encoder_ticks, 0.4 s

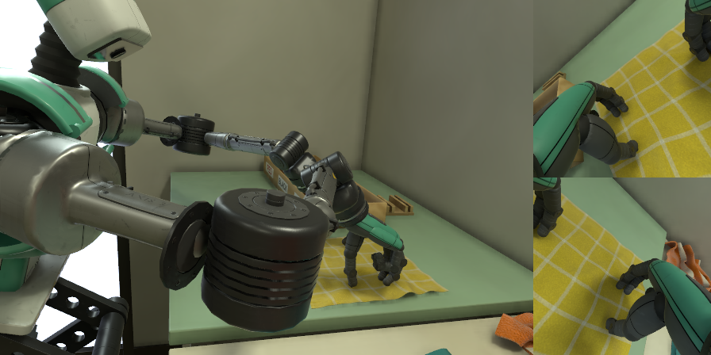R joints 96 37 -87 103 48 -73 68, 599 -65 17, 0 0 -100, 100 5 0, 46, tips 15 16 125, 24 78 125, 6 77 125, -10 40 67, -21 39 60. L joints 87 40 -77 106 42 -80 68, 594 93 17, 1 -1 -100, -100 -4 -1, 46, tips 15 -17 124, 23 -77 126, 6 -77 125, -10 -40 66, -22 -39 59. Torso joints 139. Base. Camera 261 -688 377, 22 94 -26, 98 -21 4
3138,2465,1059,3215,2593,1212,2826,46,15,16,125,24,78,125,6,77,125,-10,40,67,-21,39,60,3033,2501,1174,3255,2525,1142,2825,46,15,-17,124,23,-77,126,6,-77,125,-10,-40,66,-22,-39,59,139,0,0,2048

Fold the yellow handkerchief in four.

3131,2465,1056,3212,2586,1218,2828,46,15,17,125,24,77,126,6,78,125,-10,39,66,-21,39,60,3027,2500,1171,3252,2518,1148,2827,45,15,-17,124,23,-76,126,6,-77,125,-10,-40,66,-21,-39,59,139,0,0,2048
